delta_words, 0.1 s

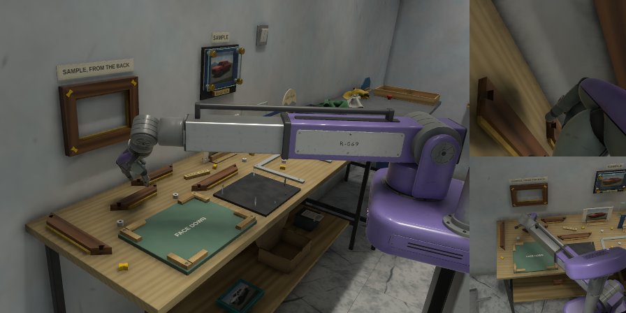R -253 508 1043, 25 91 34, -84 4 54, 27, tips 15 16 122, 15 79 123, 7 36 87, -9 31 78, -18 32 70. Base. Camera 578, 2 37 93, 100 -6 0

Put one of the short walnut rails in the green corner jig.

R left 1 down 6 away 4 tipaway 1 ccw 1 tipright 2 open 1t500500500i499501500m500500500r500500500l501500500
